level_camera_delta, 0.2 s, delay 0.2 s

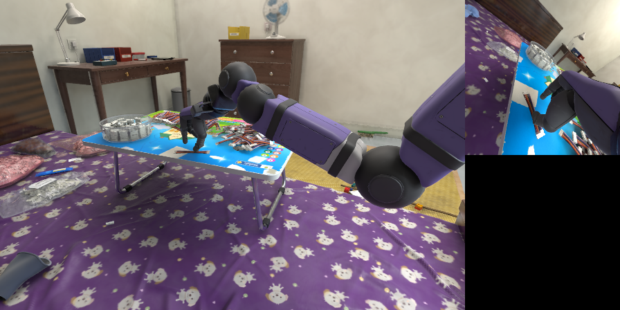R -112 253 663, -16 97 15, -68 -22 69, 14, tips 15 25 121, 15 72 123, 6 36 87, -9 31 78, -18 32 71. Base. Camera 494, 0 40 92, 100 1 0

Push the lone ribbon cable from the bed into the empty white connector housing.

R551499472516496515506t499494501i500500500m500500500r500500500l500500500
